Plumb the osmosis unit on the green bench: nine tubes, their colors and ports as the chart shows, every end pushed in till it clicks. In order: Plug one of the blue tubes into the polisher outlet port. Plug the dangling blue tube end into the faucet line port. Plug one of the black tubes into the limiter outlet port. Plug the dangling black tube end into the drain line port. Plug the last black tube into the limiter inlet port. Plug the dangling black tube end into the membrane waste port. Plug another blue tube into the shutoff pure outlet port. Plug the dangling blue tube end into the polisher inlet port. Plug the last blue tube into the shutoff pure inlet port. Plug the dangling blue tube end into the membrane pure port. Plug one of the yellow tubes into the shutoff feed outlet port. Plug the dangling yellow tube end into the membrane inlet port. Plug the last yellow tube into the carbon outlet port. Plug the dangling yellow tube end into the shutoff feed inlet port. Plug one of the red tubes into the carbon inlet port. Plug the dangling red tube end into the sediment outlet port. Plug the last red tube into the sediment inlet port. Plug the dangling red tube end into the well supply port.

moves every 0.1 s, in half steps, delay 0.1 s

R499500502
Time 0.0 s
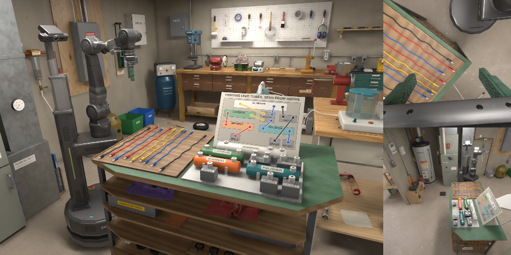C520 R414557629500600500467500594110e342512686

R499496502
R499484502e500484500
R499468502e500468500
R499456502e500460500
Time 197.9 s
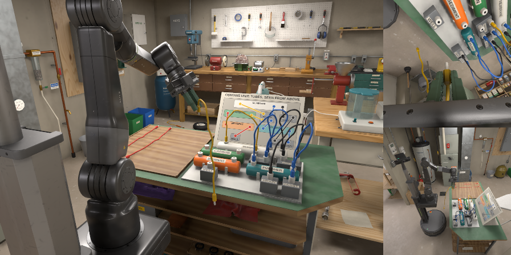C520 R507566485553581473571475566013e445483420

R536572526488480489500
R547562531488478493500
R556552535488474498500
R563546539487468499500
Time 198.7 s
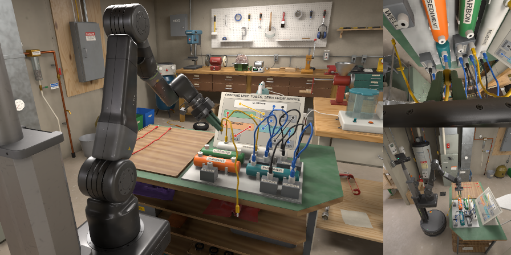C520 R532590501567573483537488592013e457490447

R568538542484468500500
R560538536487472499500
R551538532489476499500
R536540526491484500500
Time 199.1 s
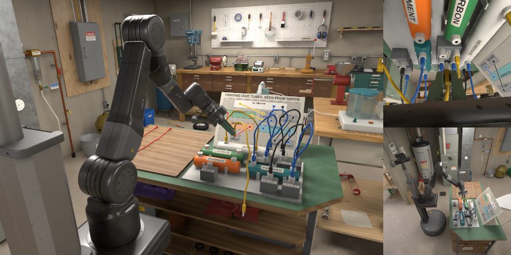C520 R546599510569571490515498599013e466497457

R522542521493492501500
R513538514496496500500
R506532510497498501500
R502524505
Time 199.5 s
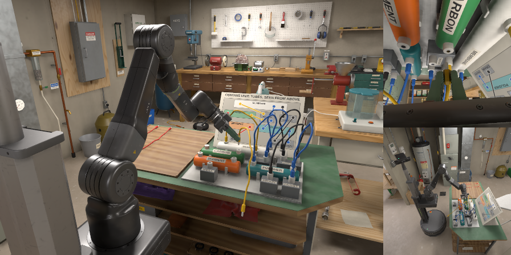C520 R550608514570571491509503599013e472503465

R501514503
R500506500
hold
hold
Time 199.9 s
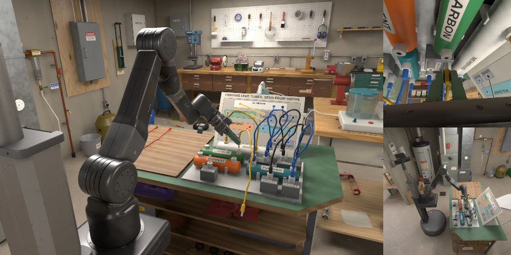C520 R551611515569571491509504600013e474505467

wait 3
R496496498
hold
R498498499
hold
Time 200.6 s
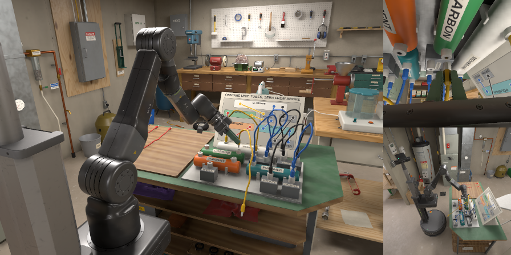C520 R551611515569571491509504600013e474505467

hold
hold
hold
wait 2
R499504497501502498500
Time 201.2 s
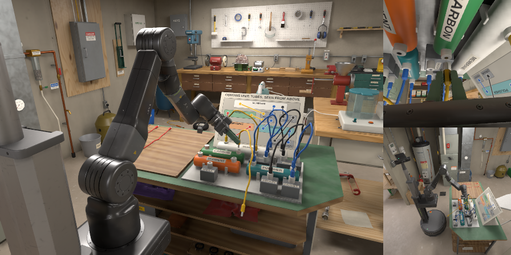C520 R551611515569571491509504600013e474505467

R499510497502504496500
R499512497502504496500
R499512497
R499510497501500498500
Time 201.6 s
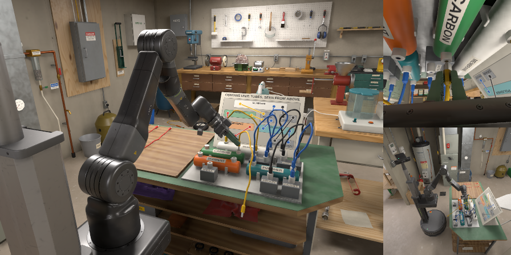C520 R551613515571570490512503599013e474506468

R498508499
R498504499
hold
hold
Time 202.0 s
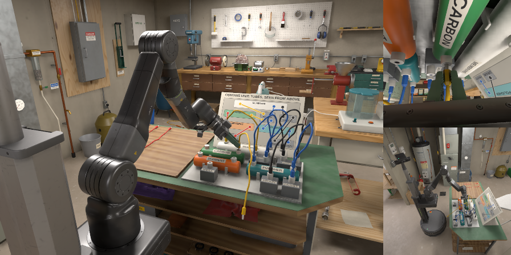C520 R551615515571569490512502599013e475507469

hold
R498506499
R498512499
R498514499
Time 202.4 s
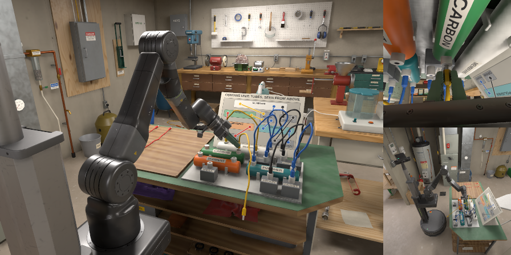C520 R551615515571569490512502599013e475507470

R498514499
R498516499
R498518499
R499516497
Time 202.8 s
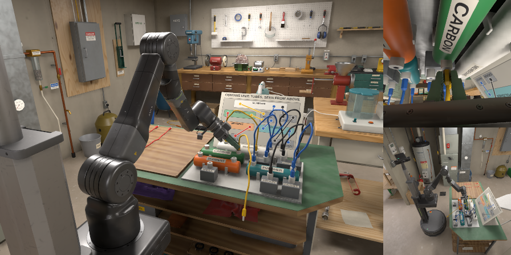C520 R551617515572569490512502599013e476509471

hold
hold
hold
R498506499
R498502499500500504514
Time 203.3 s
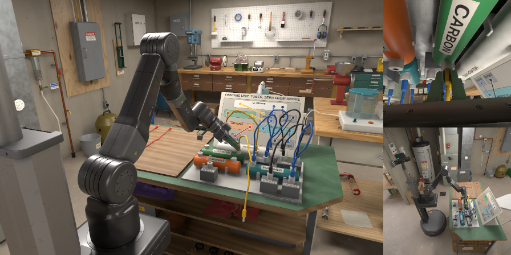C520 R551618515572569490512502599013e476509471

R498500499
hold
hold
hold
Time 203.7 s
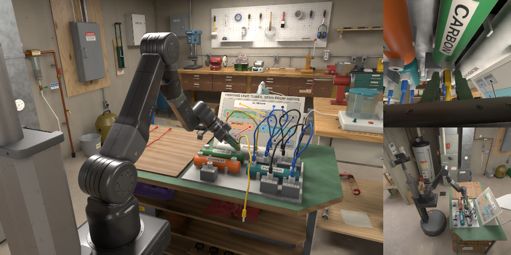C520 R551618515571570490512502599027e476509471

hold
R494492499501500503500
R487484499502500505500
R477472501501500510500
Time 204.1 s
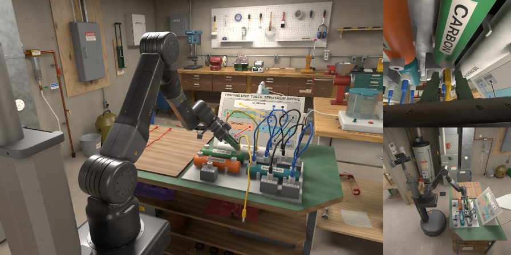C520 R550617515570571490512502599027e476508470

R470460501501500514500
R468442500502500517500
R470426500501500514500
R480408496500498512500
